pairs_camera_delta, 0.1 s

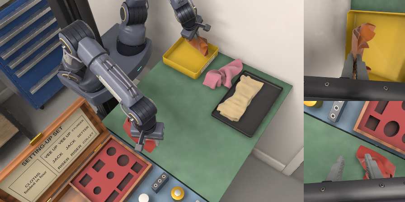R -5 153 1019, 10 55 83, -98 -7 17, 42. L 216 -316 1331, 35 21 91, -52 86 1, 5. Camera 1091, -10 -55 -83

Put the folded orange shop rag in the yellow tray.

R: position x=+0 y=+0 z=+0 | L: position x=+2 y=+8 z=+17 rotation rx=+0.1 ry=+0.1 rz=+0.0 grip=-4
